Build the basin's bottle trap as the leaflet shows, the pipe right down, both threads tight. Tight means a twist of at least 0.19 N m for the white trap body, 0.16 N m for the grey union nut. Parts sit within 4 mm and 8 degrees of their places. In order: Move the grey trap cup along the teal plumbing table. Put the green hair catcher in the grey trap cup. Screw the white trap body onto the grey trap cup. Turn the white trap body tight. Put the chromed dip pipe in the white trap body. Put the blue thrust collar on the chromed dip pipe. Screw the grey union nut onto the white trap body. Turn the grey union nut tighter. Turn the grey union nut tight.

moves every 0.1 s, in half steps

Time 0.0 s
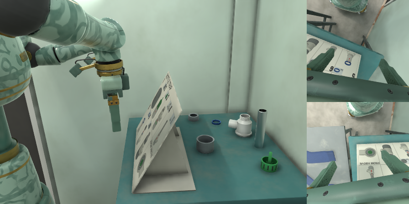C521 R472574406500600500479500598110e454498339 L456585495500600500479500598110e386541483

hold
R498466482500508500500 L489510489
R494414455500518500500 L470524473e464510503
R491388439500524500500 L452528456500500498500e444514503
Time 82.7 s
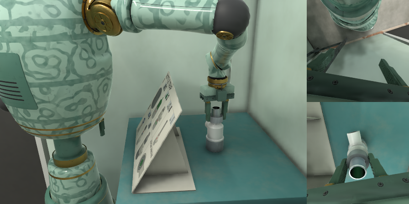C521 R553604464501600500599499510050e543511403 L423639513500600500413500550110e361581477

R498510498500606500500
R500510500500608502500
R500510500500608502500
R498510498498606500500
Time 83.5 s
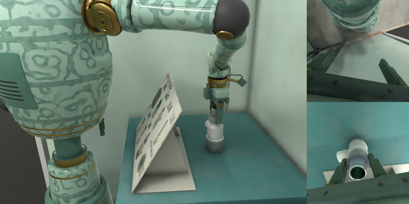C521 R553604464501600500504500400050e543511403 L423639513500600500413500550110e361581477

R498510500500606502500
R498508500500606500500
R498508500500608500500
R500508500500608502500
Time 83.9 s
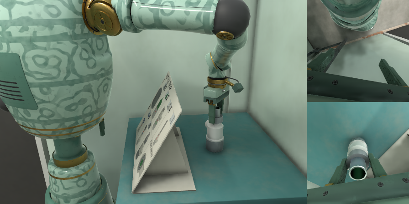C521 R553604464500600500430500429050e543511403 L423639513500600500413500550110e361581477

R500508500500606502500
R498508500500606500500
R498508500500600500500
R500508500500564502500
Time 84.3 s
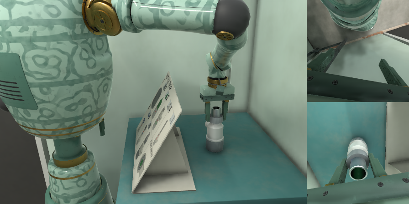C521 R553604464500600500400500495050e543511403 L423639513500600500413500550110e361581477

hold
hold
hold
R498504500
R498500500500500500522
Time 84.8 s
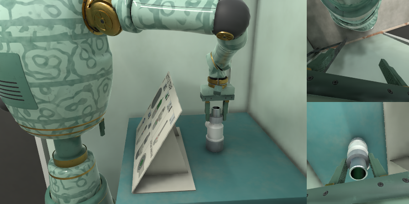C521 R553604464500600500400500499051e543511403 L423639513500600500413500550110e361581477

hold
hold
hold
R500498498500494500500
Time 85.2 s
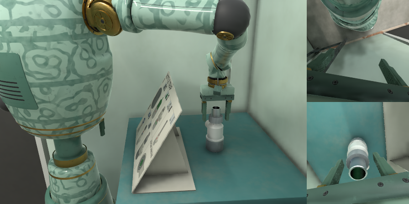C521 R553604464500600500400500499072e543511403 L423639513500600500413500550110e361581477

R500498500500458500500
R500500500500418500500
R500500500500402500500
R500500500500400500500
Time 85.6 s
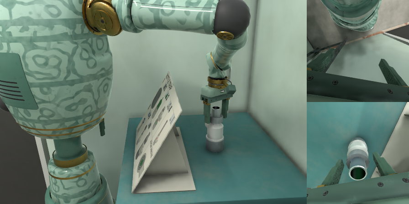C521 R553604464500600500419500441072e543511403 L423639513500600500413500550110e361581477

R500500500500400500500
R500500500500400500500
R500500500500398500500
R500500500500398500500
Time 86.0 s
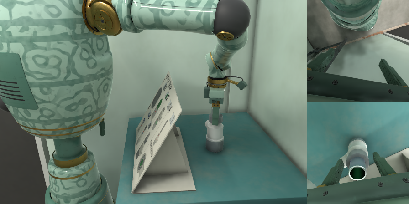C521 R553604464500600500484500401072e543511403 L423639513500600500413500550110e361581477

R500500500500400502500
R500500500500400502500
R500500500502398500500
R498500500502400500500
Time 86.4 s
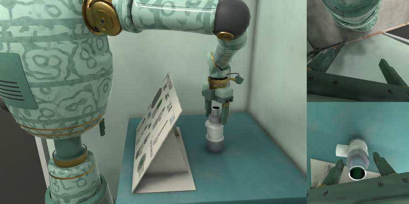C521 R553604464500600500558500418072e543511403 L423639513500600500413500550110e361581477

R498500500500400500500
R500500500500400500500
R500500500500398500500
R500498500502400500500
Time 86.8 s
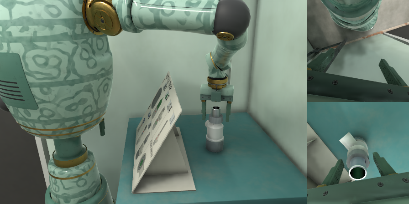C521 R553604464500600500598500482072e543512403 L423639513500600500413500550110e361581477

R500498500502400500500
R500500500500398500500
R500500500500398500500
R500500500500400500500
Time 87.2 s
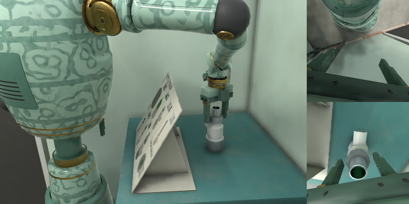C521 R553604464500600500582499557072e543511403 L423639513500600500413500550110e361581477

R500500500500400500500
R500500500500400502500
R500500500500400502500
R500500500500400500500
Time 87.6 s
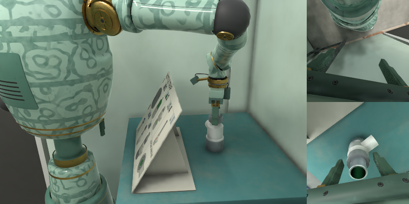C521 R553604464500600500529500596072e543511403 L423639513500600500413500550110e361581477

R500500500502400500500
R500498500500400500500
R500498500500400500500
R500500500500406500500
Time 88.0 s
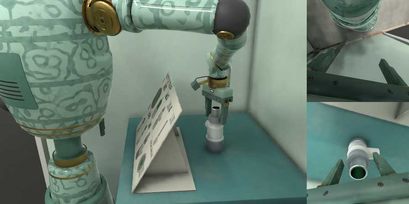C521 R553604464500600500446500584072e543511403 L423639513500600500413500550110e361581477

R500500500500442500500
hold
R500500500500498500500
hold
hold
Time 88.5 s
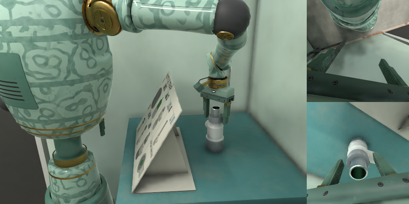C521 R553604464500600500432500573072e543511403 L423639513500600500413500550110e361581477

R500500500500500500460
R500500500500500500460
R500500500500500500460
R500500500500500500490
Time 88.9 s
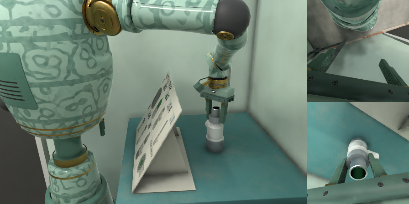C521 R553604464500600500432500573050e543511403 L423639513500600500413500550110e361581477

R500500500500500500490
R500508500500500500490
R498514500
R498516500
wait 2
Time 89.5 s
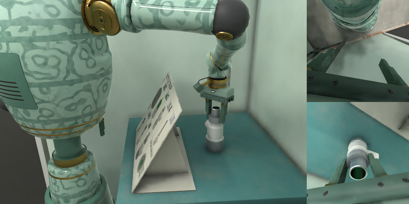C521 R553604464501600500432500573050e543512403 L423639513500600500413500550110e361581477

R500518498500524502500
R500518498500566502500
R498520498500596500500
R498522500500604500500
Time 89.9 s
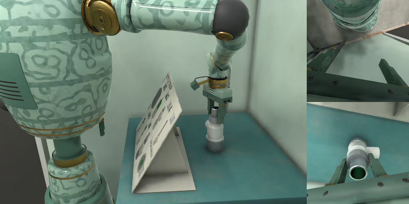C521 R553605464501600500469500595050e543512403 L423639513500600500413500550110e361581477

R498522498500604502500
R498520498500602502500
R498518498500604500500
R498520498500606500500
